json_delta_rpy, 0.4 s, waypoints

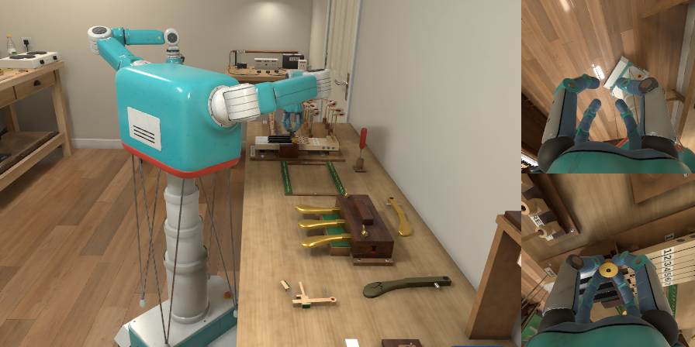R 526 -71 942, 0 1 -100, -34 -94 -1, 19, tips 0 -16 123, 17 0 122, 0 17 123, -16 0 123. L 301 444 1069, 1 0 -100, 96 -27 1, 36, tips 0 25 123, 25 0 123, 0 -24 123, -25 0 123. Base. Camera -738 -1110 1460, 66 63 -41, 70 -71 2

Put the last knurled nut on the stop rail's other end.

{"right": {"position": {"x": 0.0, "y": -1.9, "z": -0.5}, "rotation": {"roll": -0.2, "pitch": 0.5, "yaw": -52.9}, "grip": 0.04, "thumb": {"thumb_x": 0.0, "thumb_y": 15.2, "thumb_z": -8.8}, "index": {"index_x": -21.4, "index_y": -0.5, "index_z": -12.4}, "middle": {"middle_x": 2.0, "middle_y": -21.8, "middle_z": -12.0}, "ring": {"ring_x": 22.1, "ring_y": -1.0, "ring_z": -13.0}}, "left": {"position": {"x": 0.1, "y": -0.4, "z": 0.1}, "grip": 0.29, "thumb": {"thumb_x": 0.0, "thumb_y": 0.1, "thumb_z": 0.0}, "index": {"index_x": 0.1, "index_y": 0.0, "index_z": 0.0}, "middle": {"middle_x": 0.0, "middle_y": -0.1, "middle_z": -0.2}, "ring": {"ring_x": 0.0, "ring_y": 0.0, "ring_z": -0.1}}}
